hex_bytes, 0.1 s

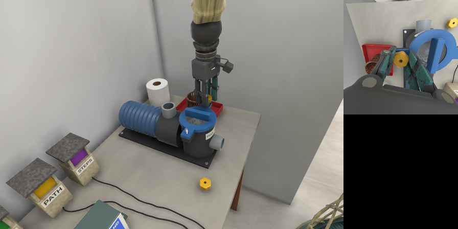R 77 406 595, 0 100 1, -74 1 -67, 33. Base. Camera 596, -7 62 78, 99 11 0

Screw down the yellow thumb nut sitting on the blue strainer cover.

80080080080380281A8B5800800800
